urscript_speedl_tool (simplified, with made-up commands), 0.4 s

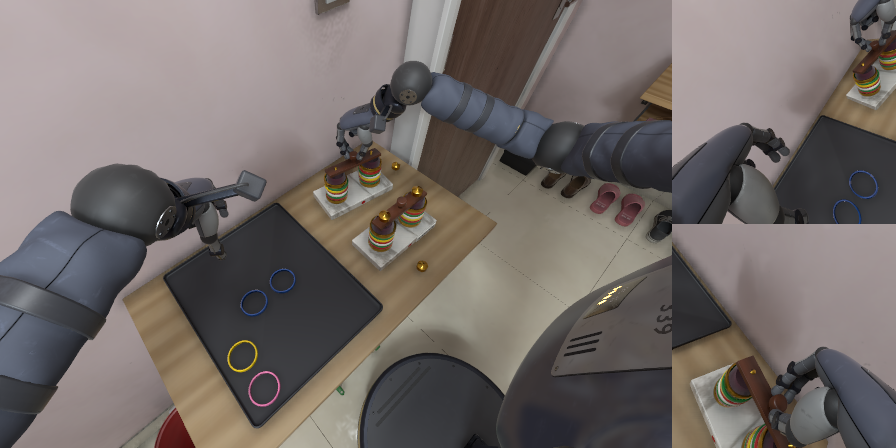R 27 501 558, 0 100 0, -88 0 47, 13, tips 15 32 124, 24 60 125, 6 60 125, -10 43 56, -22 42 51. L -198 393 265, 0 100 0, 27 0 -96, 64, tips 15 -7 124, 24 -86 126, 6 -86 126, -10 -40 66, -21 -38 59. Base. Camera 645, -3 82 57, 100 3 0

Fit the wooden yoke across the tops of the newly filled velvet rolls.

right: speedl(in_tool([0.001, -0.001, 0.015, 0.00, 0.00, 0.00]), a=5)
right: rq_move(255)
right: set_thumb([0.000, 0.000, 0.000])
right: set_index([0.000, 0.000, 0.000])
right: set_middle([0.000, 0.000, 0.000])
right: set_ring([0.000, 0.000, 0.000])
right: set_little([0.000, 0.000, 0.000])
left: speedl(in_tool([0.000, 0.000, 0.000, 0.00, 0.00, 0.00]), a=5)
left: rq_move(85)
left: set_thumb([0.000, 0.000, 0.000])
left: set_index([0.000, 0.000, 0.000])
left: set_middle([0.000, 0.000, 0.000])
left: set_ring([0.000, 0.000, 0.000])
left: set_little([0.000, 0.000, 0.000])
set_base([0.000, 0.000, 0.000])
